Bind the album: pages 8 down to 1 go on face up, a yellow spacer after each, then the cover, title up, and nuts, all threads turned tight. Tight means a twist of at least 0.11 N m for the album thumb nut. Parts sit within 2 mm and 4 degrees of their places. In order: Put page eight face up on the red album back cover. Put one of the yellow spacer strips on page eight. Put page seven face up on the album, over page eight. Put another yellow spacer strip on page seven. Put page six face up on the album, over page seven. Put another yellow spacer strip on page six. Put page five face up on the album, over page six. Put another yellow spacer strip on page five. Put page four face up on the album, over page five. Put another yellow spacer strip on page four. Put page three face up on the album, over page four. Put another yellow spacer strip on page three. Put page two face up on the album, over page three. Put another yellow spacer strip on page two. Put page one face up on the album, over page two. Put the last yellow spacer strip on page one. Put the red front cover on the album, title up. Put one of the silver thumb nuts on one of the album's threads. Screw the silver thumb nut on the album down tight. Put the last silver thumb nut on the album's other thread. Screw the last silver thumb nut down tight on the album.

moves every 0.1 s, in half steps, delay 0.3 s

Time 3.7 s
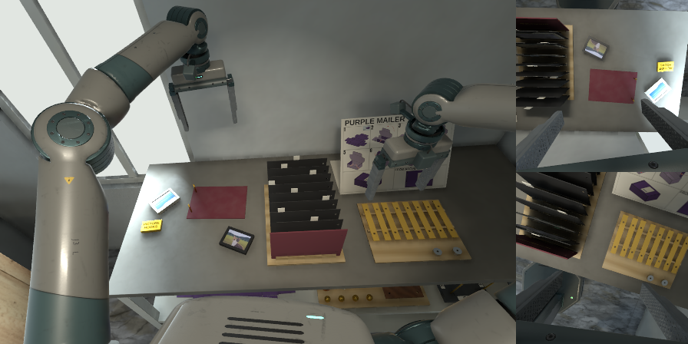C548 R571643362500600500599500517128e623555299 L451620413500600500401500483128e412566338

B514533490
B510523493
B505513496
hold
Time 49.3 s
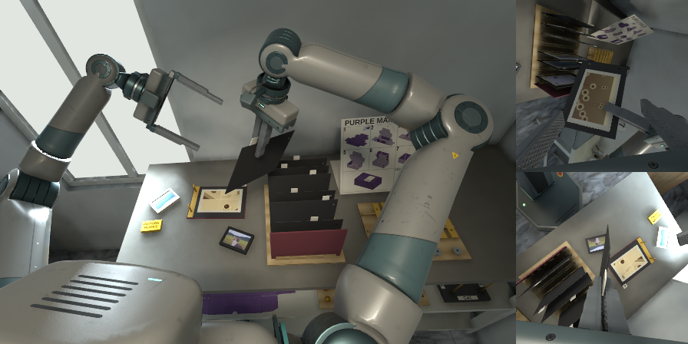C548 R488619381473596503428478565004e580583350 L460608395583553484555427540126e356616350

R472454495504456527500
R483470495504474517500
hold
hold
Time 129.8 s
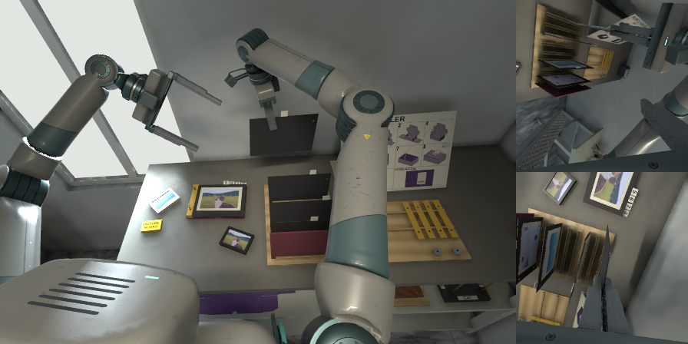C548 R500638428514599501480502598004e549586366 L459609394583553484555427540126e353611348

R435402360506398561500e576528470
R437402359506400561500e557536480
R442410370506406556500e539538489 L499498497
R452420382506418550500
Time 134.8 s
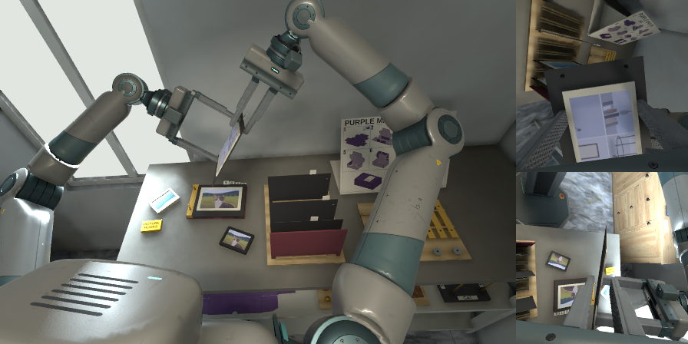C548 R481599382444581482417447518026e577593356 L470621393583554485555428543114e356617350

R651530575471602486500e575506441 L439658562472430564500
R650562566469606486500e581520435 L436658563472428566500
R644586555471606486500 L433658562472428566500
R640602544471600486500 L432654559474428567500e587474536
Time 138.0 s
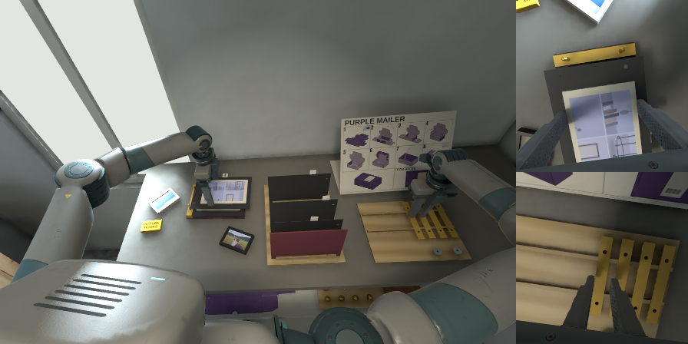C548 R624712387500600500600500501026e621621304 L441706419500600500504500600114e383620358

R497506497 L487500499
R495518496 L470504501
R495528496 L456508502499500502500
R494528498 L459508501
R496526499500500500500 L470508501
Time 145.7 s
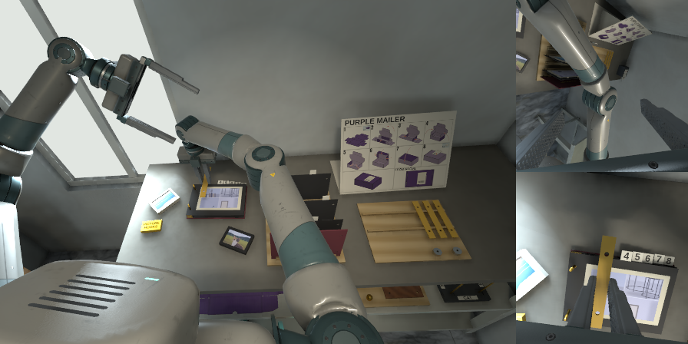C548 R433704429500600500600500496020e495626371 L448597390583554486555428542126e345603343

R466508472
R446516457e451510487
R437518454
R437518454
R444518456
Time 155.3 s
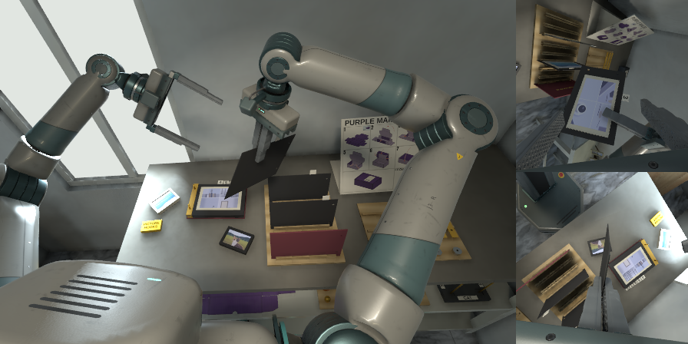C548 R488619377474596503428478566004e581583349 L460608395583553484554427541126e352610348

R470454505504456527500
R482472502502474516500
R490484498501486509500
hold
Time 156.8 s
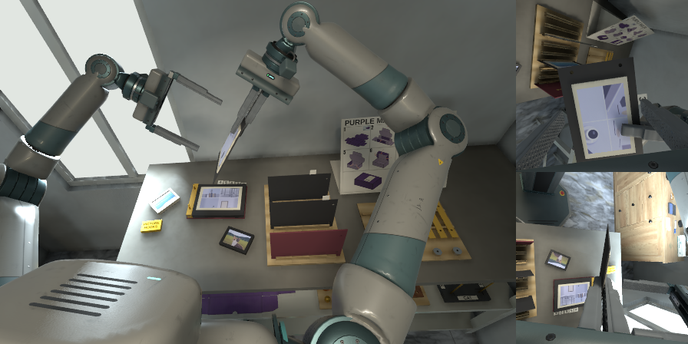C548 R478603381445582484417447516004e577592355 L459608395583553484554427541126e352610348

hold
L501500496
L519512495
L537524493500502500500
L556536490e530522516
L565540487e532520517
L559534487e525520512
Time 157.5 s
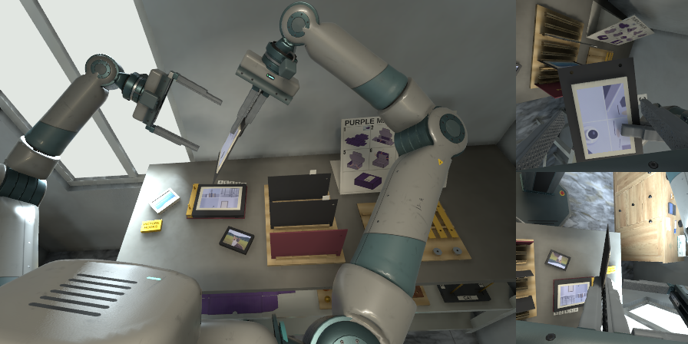C548 R478603381445582484417447516004e577592355 L460609395583553485554427541126e352610348

L543526489e522516511
L523514490e514508508
L511506494
hold
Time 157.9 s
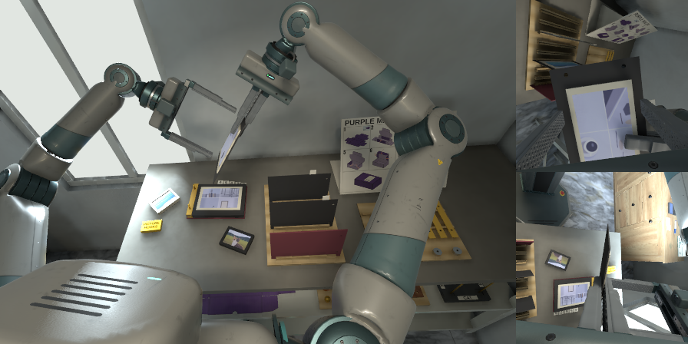C548 R478603381445582484417447516004e577592355 L469615393583553484555427540126e356613350

R497498497502500501500 L500500496500500500475
R497498497
L499498497500500500500
hold
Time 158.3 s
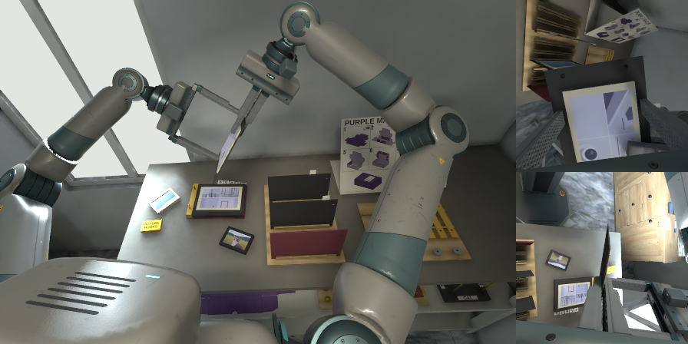C548 R478603381445582484417447517004e578592355 L472617393583553484554427541126e357613350

hold
hold
R497498497500500500522
hold
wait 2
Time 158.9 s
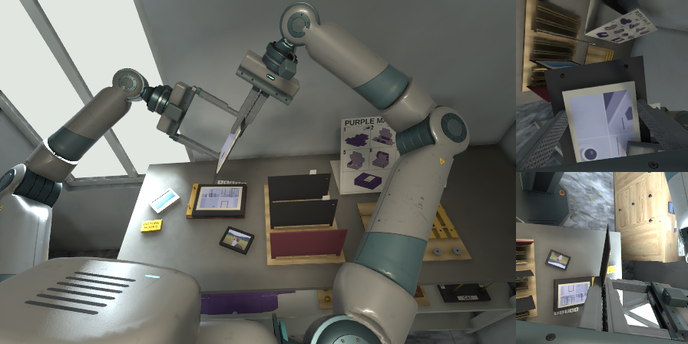C548 R478603381445582485417447517004e578592355 L472617393583553484554426540114e357614350

R509486499 L491510494
R522466504 L479532494499498502500
R546440520498508499500 L465564501494488510500
R569422542494522498500 L455596517489472523500e464508483
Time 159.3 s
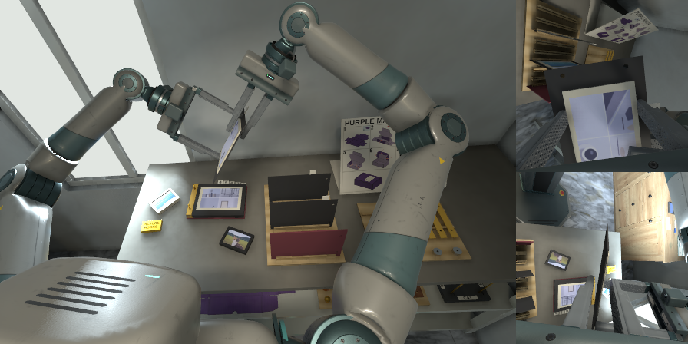C548 R478603381445582484417447517026e578592355 L472617393583553484554427541114e357614350

R591416564489540496500e504474489 L448622533483456538500e468486483
R607422583485556494500e517454472 L444642549478444551500e482466491
R621444591480570492500e527458465 L441654558474436561500e504456500
R634472596476584490500e538464459 L439658562472430564500e527454513
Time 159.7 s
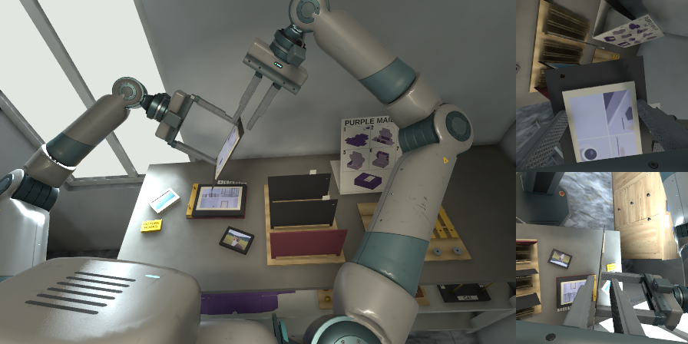C548 R485595385444582486418448523026e579588353 L467627394581558488556432548114e352616348

R643504589474594490500e548488459 L437658561472428566500e550458522
R649532580472598489500e555506457 L435656561474428567500e570466530
R648558567472596489500e561518455 L433654560474428567500e590478538
R646578555474592490500e563528454 L433654555474428567500e612492544
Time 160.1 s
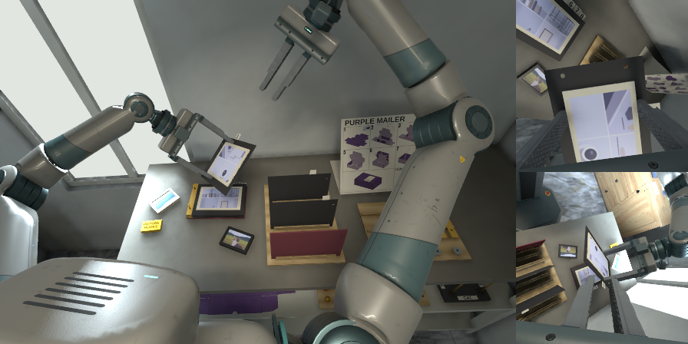C548 R504586399445583498431456557026e584582347 L459652403560580503552458574114e354609348

R640592542476588490500 L435646550476434561500e619510542
R636600532477584489500 L443636540479442554500e620526539
R631608522478580489500 L454622529484456541500
R627612516478576491500 L467608517489470528500
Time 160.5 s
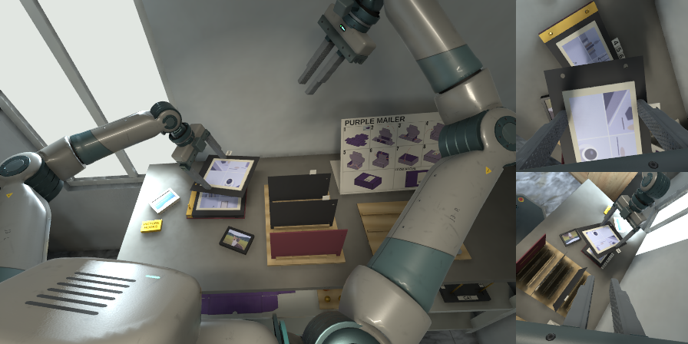C548 R527596410451587512468470590026e595586339 L449676413526596506529487595114e369607354

R626618509480572492500 L479596509493482517500
R621620503480570492500 L488584502
R619624497480568492500e541542456 L494564500
R619624493480568492500 L496538499
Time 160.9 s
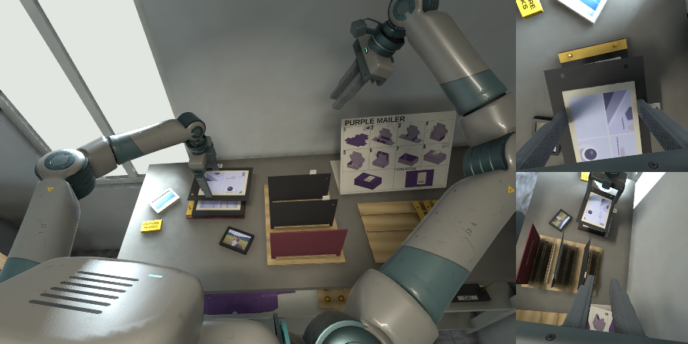C548 R549613414463591519509483598026e604593331 L442696418503600500507500600114e381613358

R617626486480566492500
R617626482482566491500
R615626476482564491500 L499498497
R614626474481564493500
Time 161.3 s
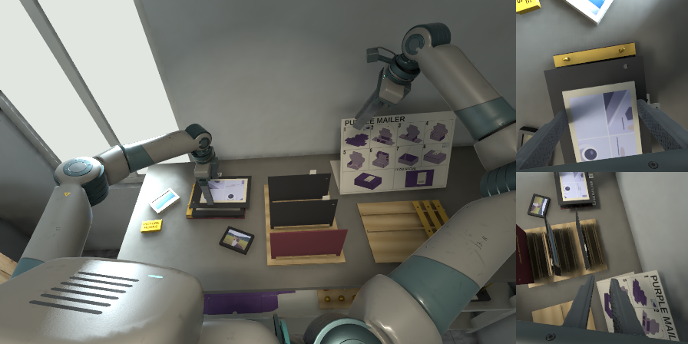C548 R568633414474594521544493589026e611600323 L441706419500600499504501600114e383619358

R611626469481564493500
R611626464481564493500
R610626460481564493500e516530476
R610624455481564493500e513526479
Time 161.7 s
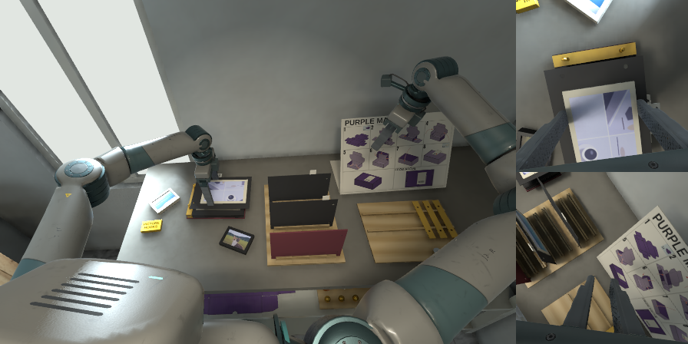C548 R586653411484597518572499569026e615607317 L441706419500600500505500600114e383619358

R610622449481560493500e511522478
R610620444484556492500
R610616438486548492500
R607614435488542493500
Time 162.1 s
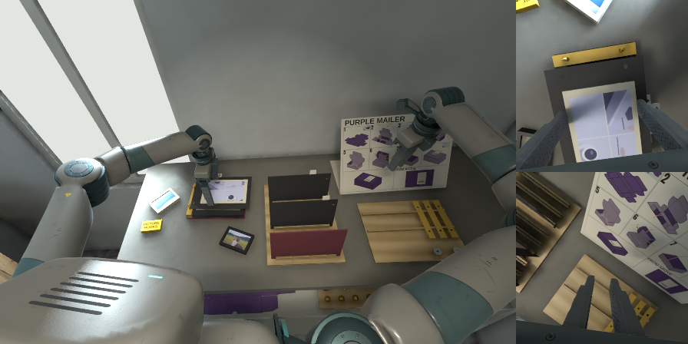C548 R601671406492599512590502544026e618611313 L441706419500600499505501600114e383619358

R604612431490536494500
R599610434491532496500
R580602445494524498500
R551590462497516497500
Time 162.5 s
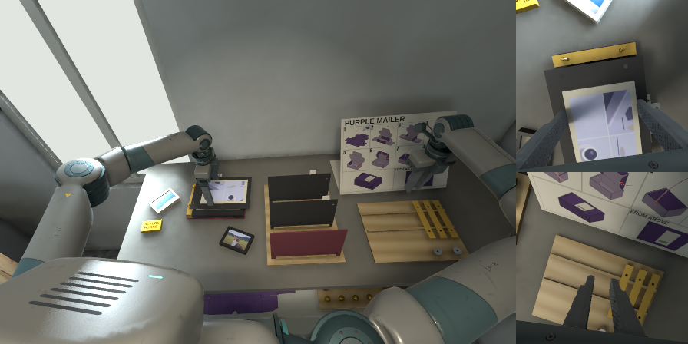C548 R619690397498600505599501517026e620615308 L441706419500600499505500600114e383619358

R525568480499508497500
R508540490
hold
hold
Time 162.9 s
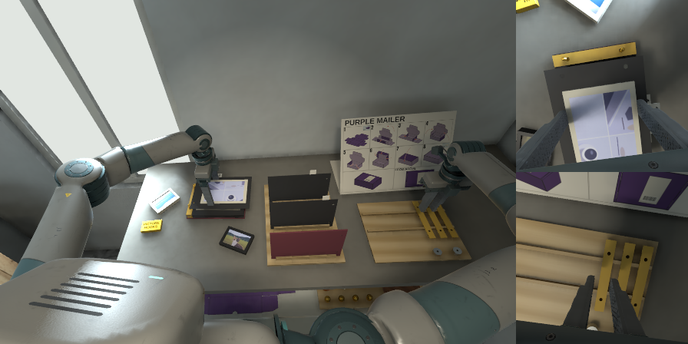C548 R633709388500600501600500501026e621620305 L441706419500600500505500600114e383619358

R499498497
hold
hold
hold
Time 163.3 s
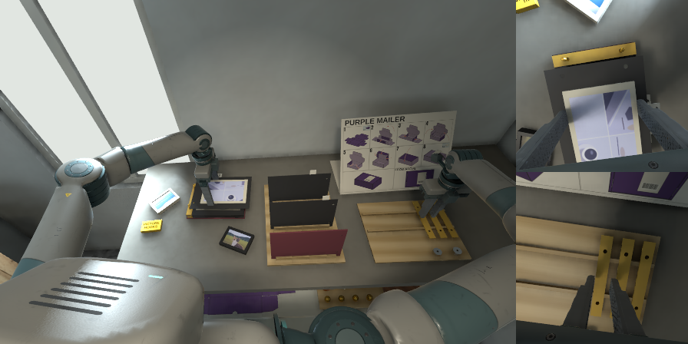C548 R633713387500600500600500501026e621620305 L441706419500600499505501600114e383619358

hold
R496494499
hold
hold
R498496499
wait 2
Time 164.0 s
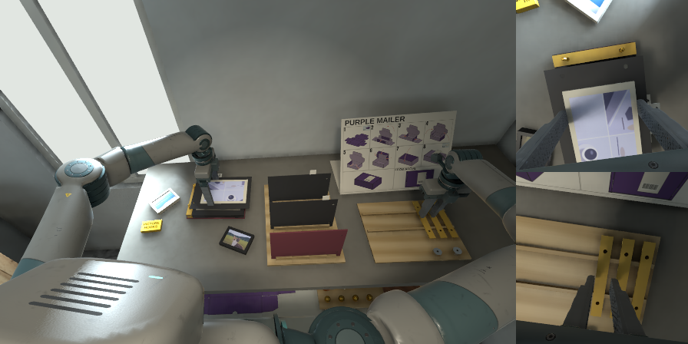C548 R633712387500600500600500501026e621620305 L441706419500600499505501600114e383619358

hold
R497510497 L479502498502498501500
R496524499 L463506501501498503500
R496530499 L454508501e486502499
R496528499e492506520 L463508501
R497524497 L477508499
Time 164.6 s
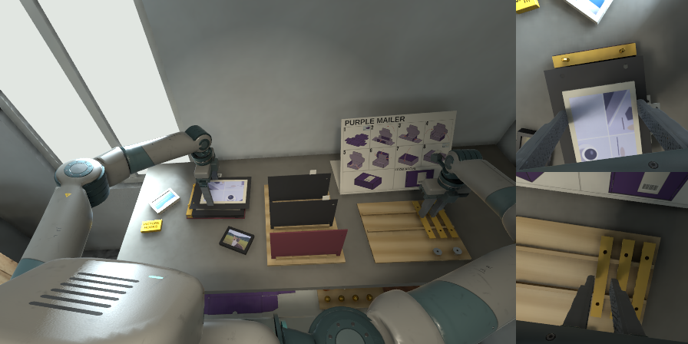C548 R633713387500600500600500501026e621620306 L440707419500600500504500600114e383619358

R498520499 L488508497
R497514497 L495510496
R499508497 L497510497
L498514499
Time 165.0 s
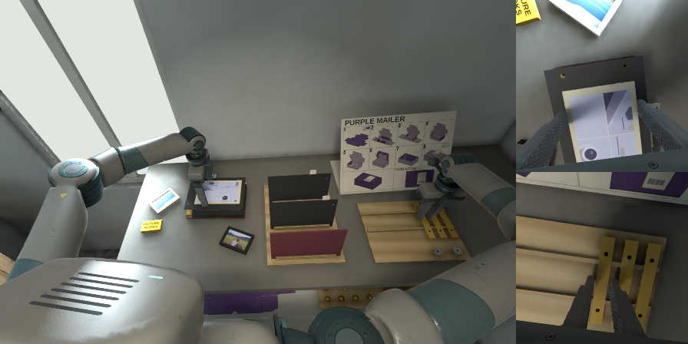C548 R633718388500600500600500501026e620621307 L435708419499600500504500600114e380618358

R499498497500500500474 L499520497
L499530497
L499536497
L499530497
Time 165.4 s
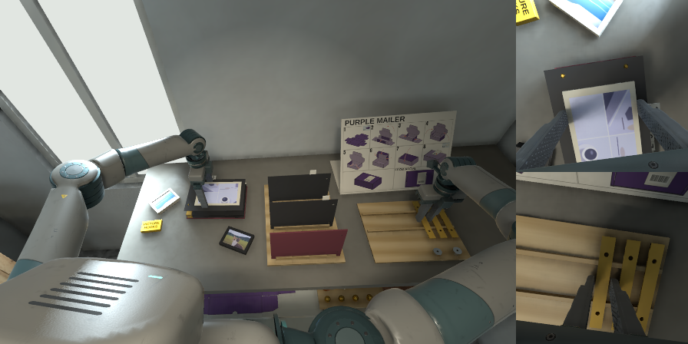C548 R633720387500600500600500501021e620622308 L434711419499600500504500600114e380620358

hold
hold
L497500497
L497498497
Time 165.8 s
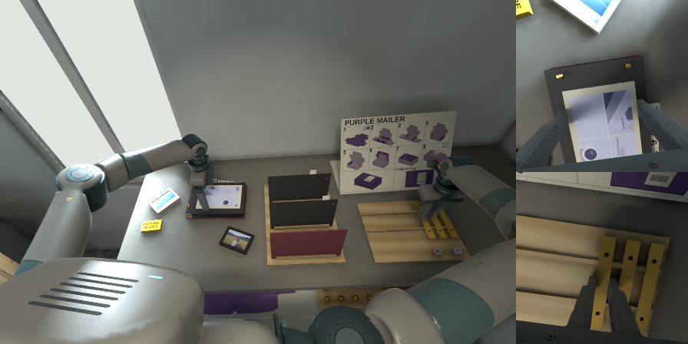C548 R633720387500600500600500501020e620622308 L435716419499600500504500600114e381623358

hold
hold
L499498497500500500510
L499498497500500500509
hold
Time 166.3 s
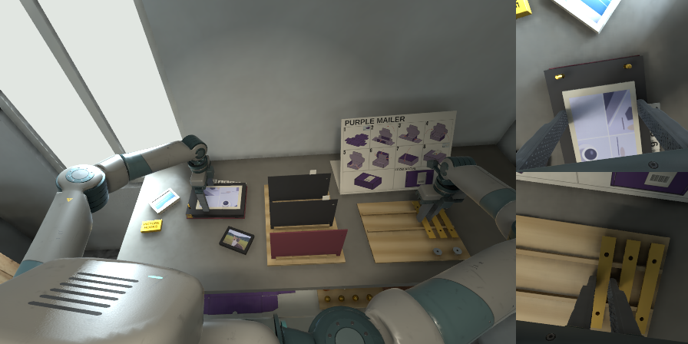C548 R633720387500600500600500501020e620622308 L434716419499600500504500600114e381624358

hold
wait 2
R496470499 L499470497
R490442498 L499440497
R466414504 L500406496503502497500
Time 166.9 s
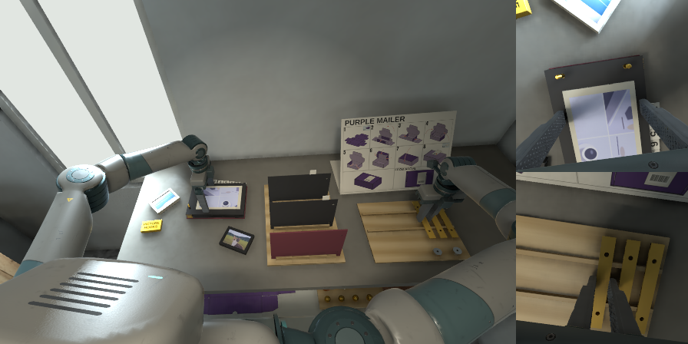C548 R633720387500600500600500501020e620622308 L434716419499600500504500600123e381624358

R435400507e501490496 L502384490506508491500e468434494
R402392513 L508364480508522480500
R379390517 L514346469512534468500
R363394521e490470526 L520334461515544461500e394438458
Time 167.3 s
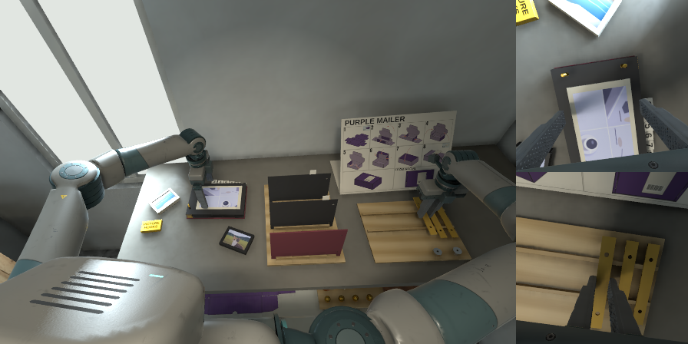C548 R631712388500600501600500501020e621620306 L435707419500600501504499600123e379620358

R356396523499502502500 L522328455519548456500e392446453
R350402525 L525326454520552454500
R346408525 L525324452521552452503
R343416526 L526322450519552452500e423484457
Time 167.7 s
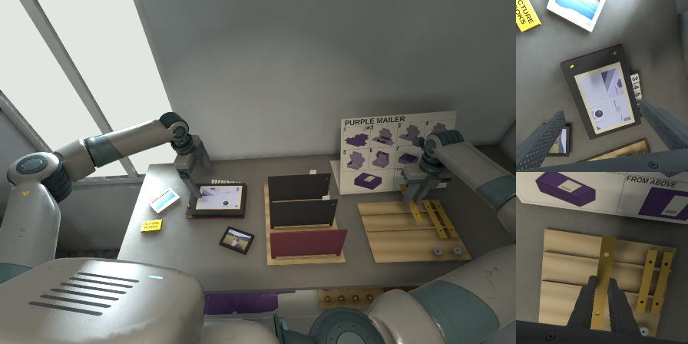C548 R613696391501600501600499501020e621618306 L437684415516599506521491597123e366609354

R341424528 L524322449519552452500e436488462
R336428528 L522322449519552452500
R335436527500502500500 L523322447521552452500
R332442528e435470595 L521322446521552452500e474504483
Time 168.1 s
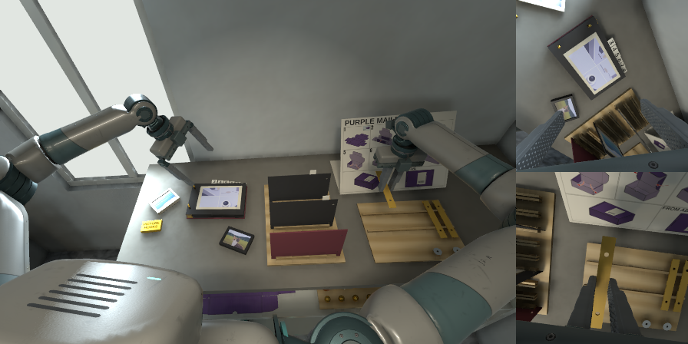C548 R586680397500600501600500500020e616612316 L442654407545589508544470585126e348602345

R332450528e425468597 L522322444521554452500e490502494
R329458530e415470600 L519322445518552453500e500502500
R327464531e407474601 L519328445518550453500e512500509
R327472531499502502500e398478602 L515352452515544461500
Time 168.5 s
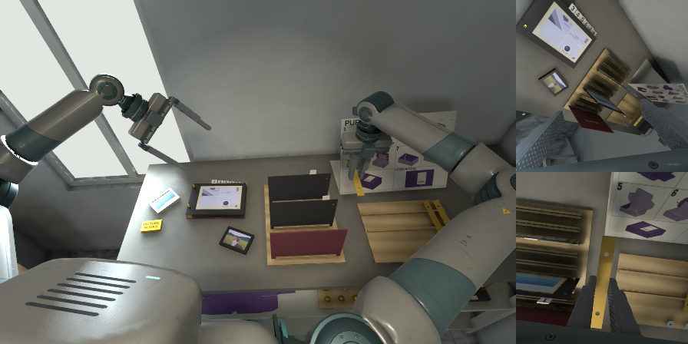C548 R563672401501600501600499499020e610609327 L445629400565576502555452568126e343602341

R325482530e390484599 L511384461512534468500
R325490530e384486594 L506426474508522480500
R324498532e374488590
R324508532 L501484492
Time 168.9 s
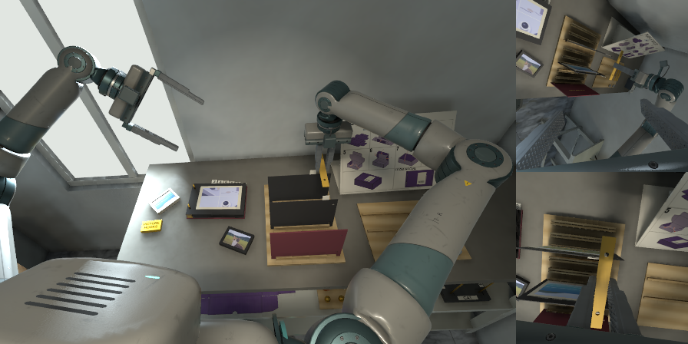C548 R533666408500600500600500498020e592603346 L448602392580558488556432546126e344601342

R324516532502502501500
R327528531
R330536532
R333546531e349522557
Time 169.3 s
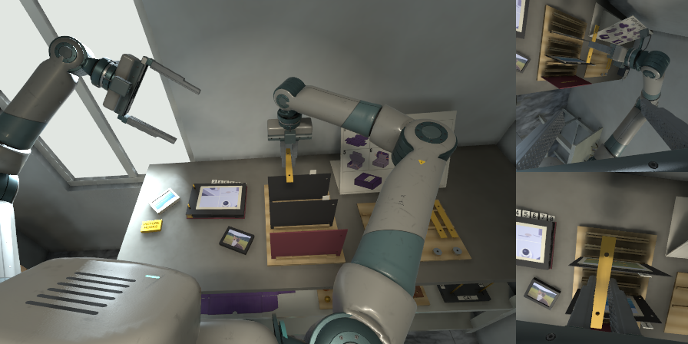C548 R510667413500600499600500498020e578601357 L448597390582555485555428542126e345601342

R335554532
R337564531
R342574530
R349582529
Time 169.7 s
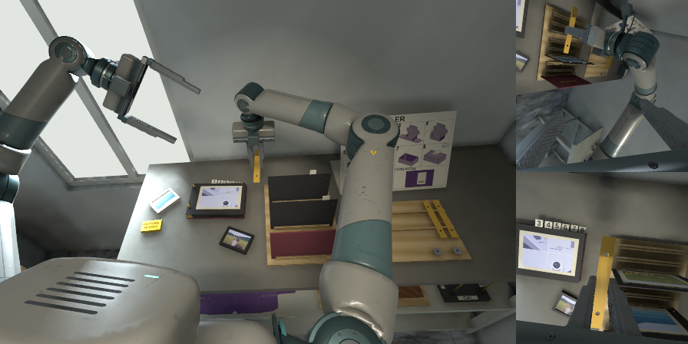C548 R483673419500600499600500497020e555604368 L448597390582555485555428542126e345601342

R353590528502502501500e333562509
R360596529e332564496
R367596527e326566483
R388584523
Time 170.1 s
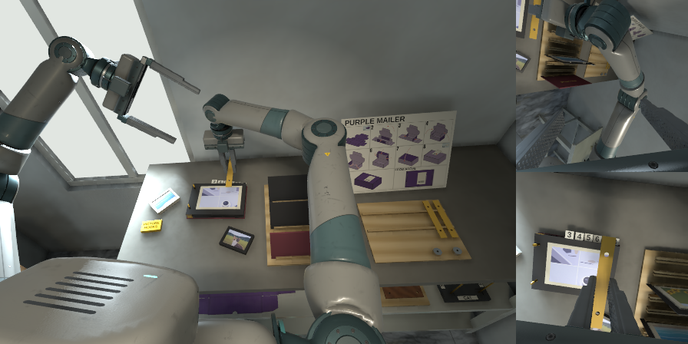C548 R458684424500600499600500497020e530610374 L448597390582555485555428542126e345601342

R414566516
R450542508
hold
hold
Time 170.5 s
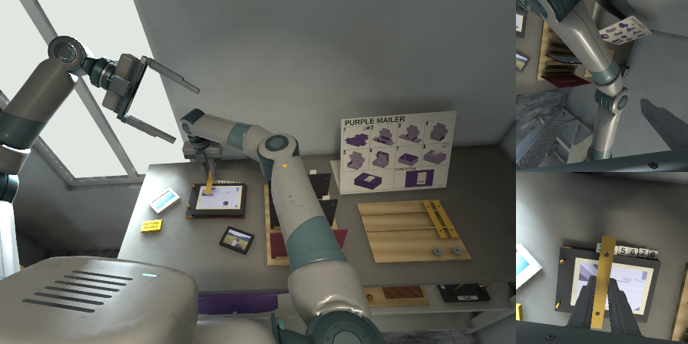C548 R436700429500600499600500496020e499622372 L448597390583555485555428542126e344600342

R503500499
hold
hold
hold
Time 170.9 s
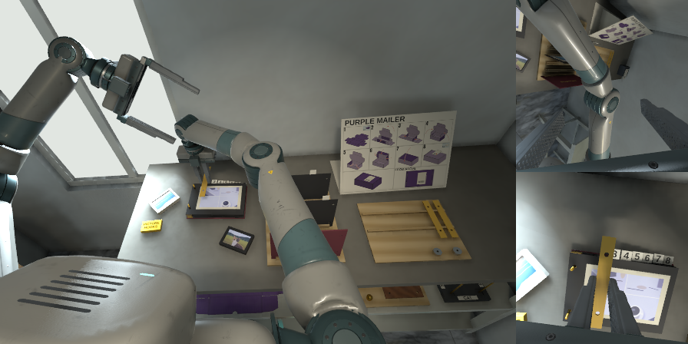C548 R433703429500600500600500496020e495624371 L448597390582555485555428542126e344600342

hold
R505498498 L505498498
R508498497 L507498498
R510498497
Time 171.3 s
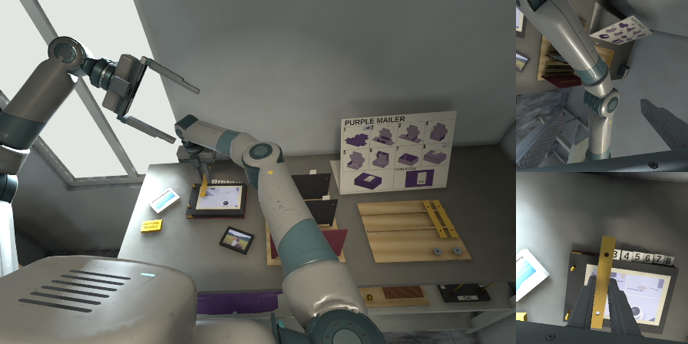C548 R432703430500600500600500496020e494624371 L448597390583555485555428542126e344600342

hold
hold
hold
R498498493
R484502485
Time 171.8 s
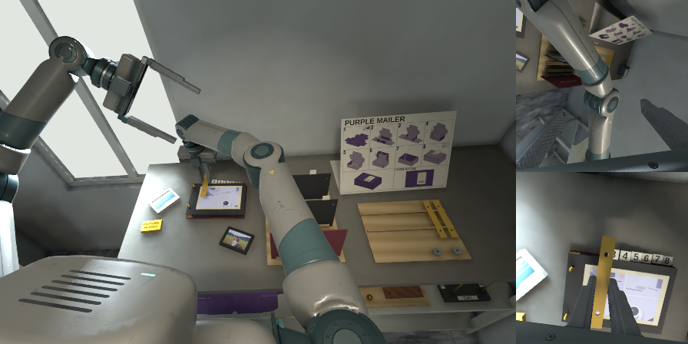C548 R433703430500600500600500496020e495624371 L448597390583555485555428542126e345600342

R466508472
R449516461
R438518454
R437520454
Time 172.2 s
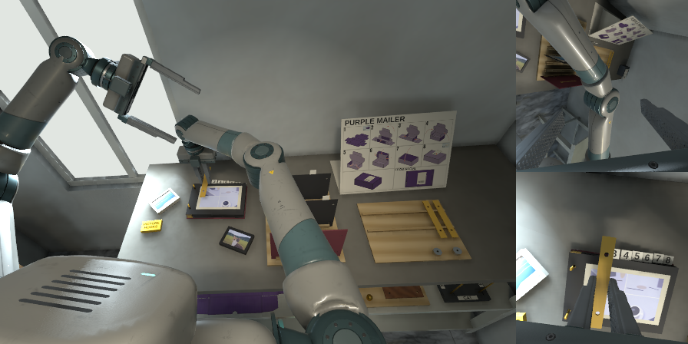C548 R432704429500600500600500496020e495624371 L448597390583555485555428542126e345600342

R441518458
R457516468
R474512479
R489510489
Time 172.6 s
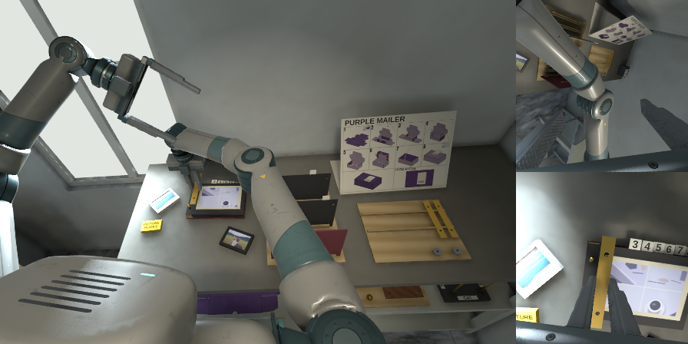C548 R423707423500600500600500496020e489626369 L448597390583555485555428542126e345600342

R498510493
R501512496
R503514497
R503524497
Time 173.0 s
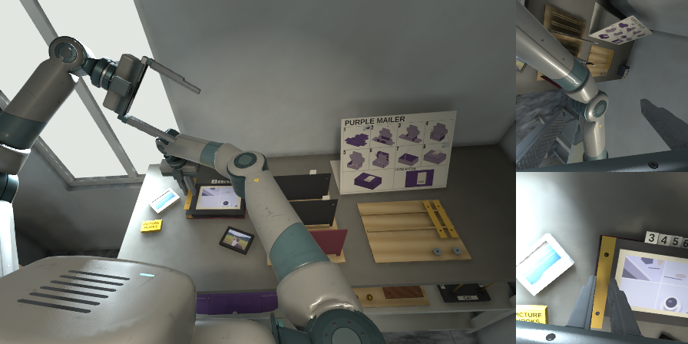C548 R418709420500600500600500496020e485628368 L448597390583555485555428542126e345600343

R503530497
R503526497
hold
hold
